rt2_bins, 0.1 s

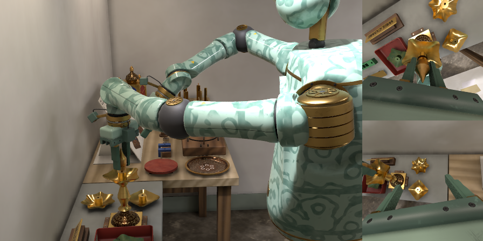R 566 -228 243, 56 30 -77, 48 -88 0, 100. L 569 -31 204, 0 1 -100, -41 -91 -1, 29. Base. Camera 162 1074 714, 19 -93 -31, -98 -20 -2

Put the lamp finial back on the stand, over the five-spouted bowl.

0 128 128 128 128 128 128 23 129 129 128 128 128 128 255 128 128 128
